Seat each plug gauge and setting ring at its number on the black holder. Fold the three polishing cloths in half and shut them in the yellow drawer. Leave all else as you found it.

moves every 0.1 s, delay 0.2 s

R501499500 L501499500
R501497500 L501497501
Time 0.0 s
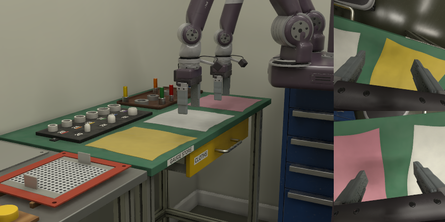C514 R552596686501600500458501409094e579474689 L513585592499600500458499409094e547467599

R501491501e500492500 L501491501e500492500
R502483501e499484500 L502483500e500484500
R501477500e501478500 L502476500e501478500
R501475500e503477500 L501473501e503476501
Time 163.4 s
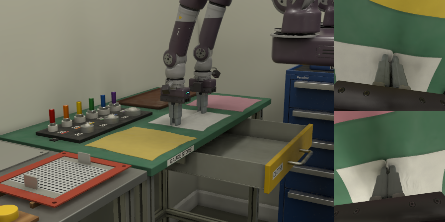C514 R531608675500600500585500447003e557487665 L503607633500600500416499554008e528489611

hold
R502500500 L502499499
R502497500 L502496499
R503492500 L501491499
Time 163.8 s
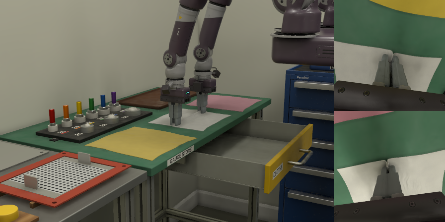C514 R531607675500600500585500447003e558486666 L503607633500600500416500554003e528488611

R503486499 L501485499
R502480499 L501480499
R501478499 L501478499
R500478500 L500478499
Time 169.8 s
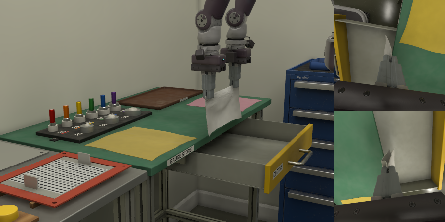C514 R555575631500600500585500447003e591459619 L527574589500600500416500554003e558461561

hold
hold
hold
hold
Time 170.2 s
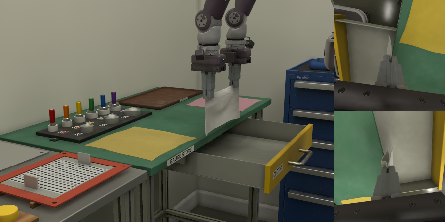C514 R555575631500600500585500447003e591459619 L527574589500600500416500554003e558461561

hold
hold
hold
hold
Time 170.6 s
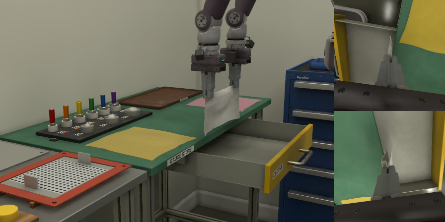C514 R555575631500600500585500447003e591459619 L527574589500600500416500554003e558461561

hold
hold
hold
hold
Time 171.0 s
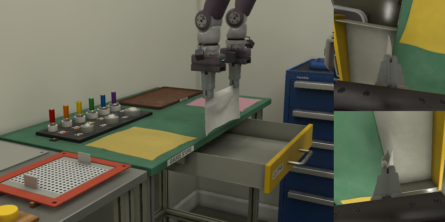C514 R555575631500600500585500447003e591459619 L527574589500600500416500554003e558461561

hold
hold
R501500500 L501500499
R501502500 L501502499
R501505499 L501504499
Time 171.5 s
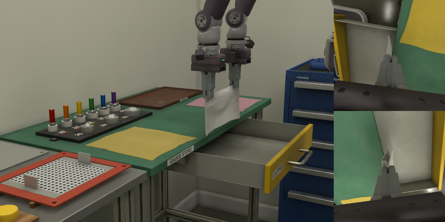C514 R555575631500600500585500447003e591459619 L527574589500600500416500554003e558461561

R501507499 L501507499
R501509499 L501509498
R502511499 L502511498
R502514499 L502514498500499500500
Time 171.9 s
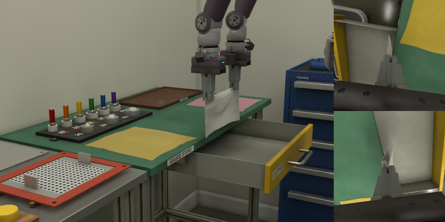C514 R555578631500600500585500447003e589461619 L527577589500600500416500554003e557464562

R502516499500499500500 L502515498
R501517498 L502516498
R501518498 L502518498
R501519499501499501500 L502520498500499501500
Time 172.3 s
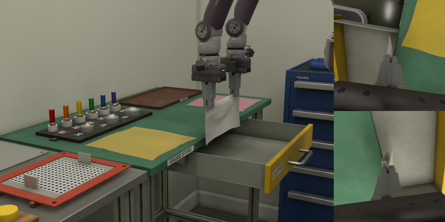C514 R555585631501600500585499447003e587467620 L528584589500600500415500553003e556469563

R502520499 L502520498
R502520499 L502520498
R502520498 L502520497
R504520497 L504519496
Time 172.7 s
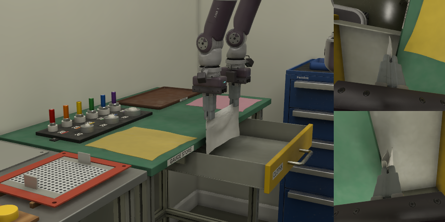C514 R556594630500600500585500448003e584474620 L528593588500600500415500552003e554476565

R506519497 L506518495500499500500
R509517495 L510517494
R513515493 L513515492
R514513492 L514513491
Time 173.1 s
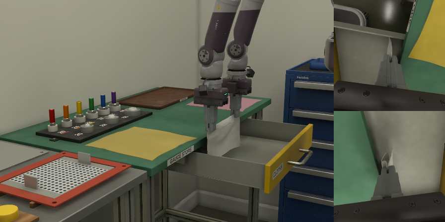C514 R557603629500600500585500448003e582481620 L530602587500600500414500551003e553483566

R515513491 L514513491
R515513492 L514513492
R514513492 L515513491
R515514492 L515513491
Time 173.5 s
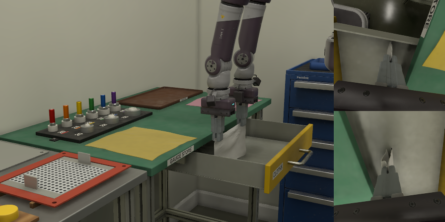C514 R563609625500600500585500448003e581485619 L536608583500600500414500551003e554486567

R515514492 L515513491
R514513492 L514513491
R515513491 L514513491
R515513492 L514513491
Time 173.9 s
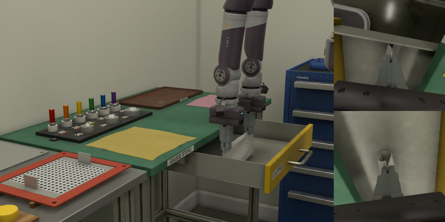C514 R570617621500600500586500448003e580490618 L543616579500600500414500551003e555491567

R515514492 L514513491
R514513492 L515513491
R514513492 L514513491
R515513492 L514513491
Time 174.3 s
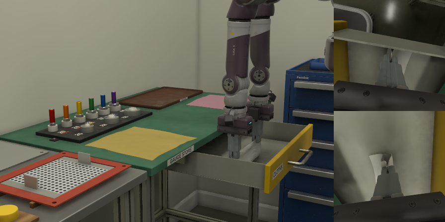C514 R576623618500600500585500448003e580495616 L549622575500600500414500551003e556496568

R514512493 L514512492
R513511493 L512511493
R512511493 L512511492
R510509494 L510509493
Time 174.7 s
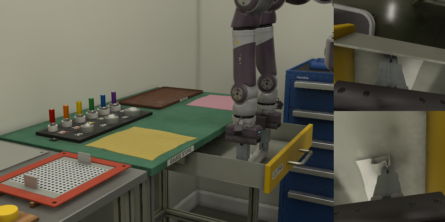C514 R581628615500600500585500448003e579501615 L554627572500600500414500551003e558501569

R509508495 L509507494500500501500
R508507496 L508506495
R507505497 L506505496
R505503498 L504503497
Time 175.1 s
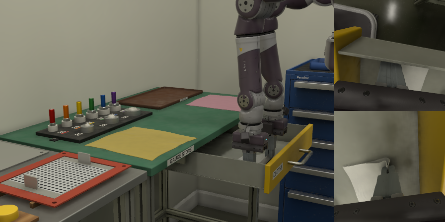C514 R585633612500600500585500448003e579506613 L558632570500600500414499551003e559505569

R503502498 L503502498
R502502499
hold
hold
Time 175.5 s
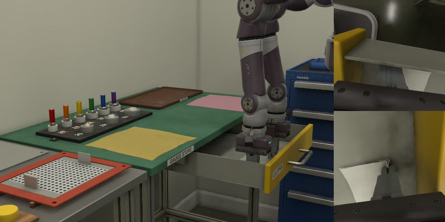C514 R586633611500600500586500448003e580506613 L559633569500600500414499551003e560506569

R501499500 L500499500
R501498500500500500521 L500498499500500500521
L501498499
R501499500
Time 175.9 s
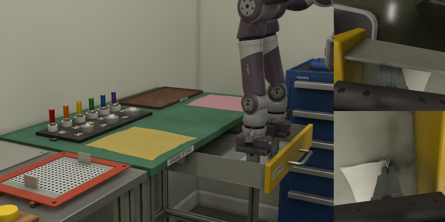C514 R586633611500600500586500448024e580506613 L559632569500600500414500552025e560506569

hold
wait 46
R501499499
R504499498 L504499498
R508498496 L508497495
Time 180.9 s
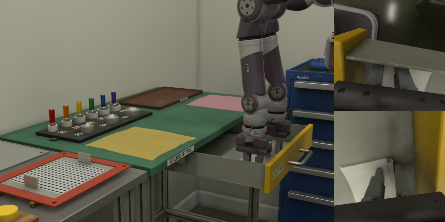C514 R587633611500600500586500448024e580506613 L559632569500600500414499552024e560505569

R509495495 L509494494
R508491495 L507491496
R505486497 L505487498
R502483499 L502483499
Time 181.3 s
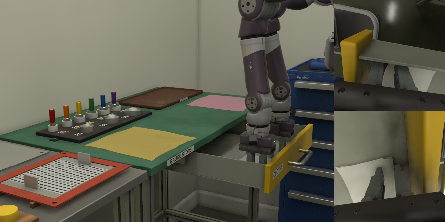C514 R590631609500600500586500448024e579504611 L562630567500600500414499551024e561503569

R500482500 L501482499
R501483500 L501483499
R501489500 L501489500
L500496500
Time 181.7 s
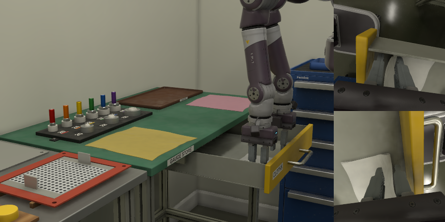C514 R590624609500600500586500448024e579497611 L563623567500600501414499552024e561496569

hold
hold
hold
R501499499
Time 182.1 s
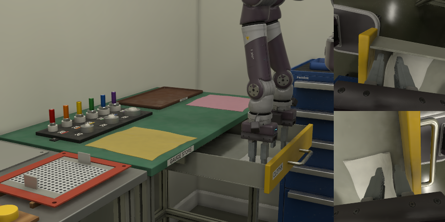C514 R590623609500600500586500448024e579496611 L562622567500600500414499551024e561495569

R501497499 L501497500
R500494500 L500494500
R500488501 L500488500
R499480501 L499481501
R498474501 L498474503
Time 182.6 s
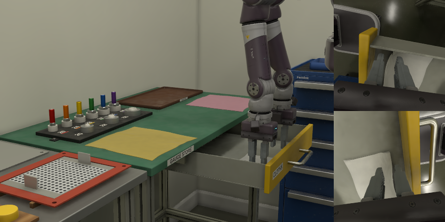C514 R590621609500600500586500448024e579493611 L562620567500600500414500551024e561493569

R497469503 L497469504
R496468508 L496469509
R494469516 L494470517
R492475524500500500506 L492476524499500499506
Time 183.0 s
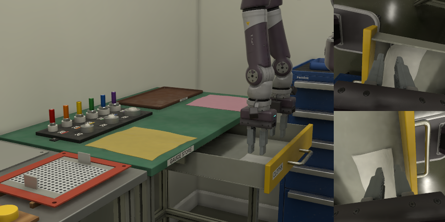C514 R588609611499600500586501448024e582480613 L561608568499600501414499551024e563480568

R492482530 L491483530
R491488534501499499505 L490489534500500500504
R490492535 L490492535
R490494534500500500505 L491493535500500500506
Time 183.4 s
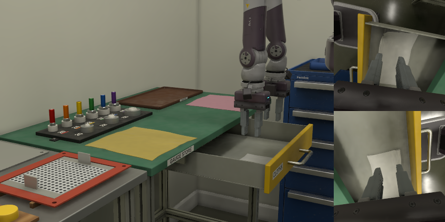C514 R584599624500600500586500449035e587471623 L557599582500600500414500551035e566473571

R491494534 L491494535
R492494534501500500505 L491494535501500500505
R492495535501500500500 L491494535
R491494536501500500505 L491494534501500500504
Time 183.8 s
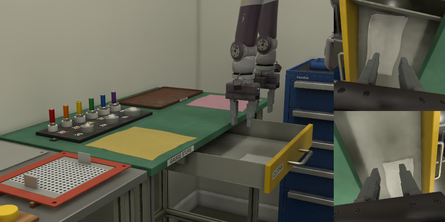C514 R580597638500600500586500449045e592470633 L553596596500600499414500551046e568475575

R491494534 L491494532
R492494530 L492494530500500500500
R493495525 L494495526
R495496519 L495496519
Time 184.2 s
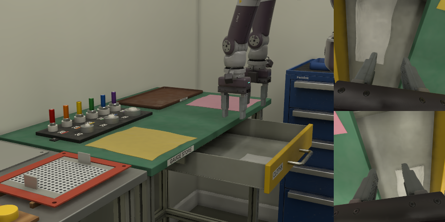C514 R576595653500600500586500449050e596471640 L549594611500600500414500551050e569479579

R496497513 L497497512
R498498506 L498498506
hold
hold
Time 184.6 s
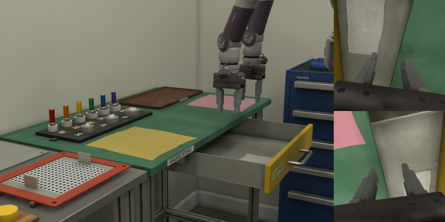C514 R574594662500600500586500449050e597472643 L547593619500600499414500551050e570482581

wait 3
L500499498
R500499498
hold
hold
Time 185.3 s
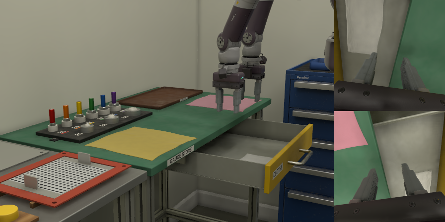C514 R574594662500600501586500449050e597472643 L547593619500600500414500551050e570482581

hold
B502498500
B506491500
R500499500 L500500500 B512482500
B518472500
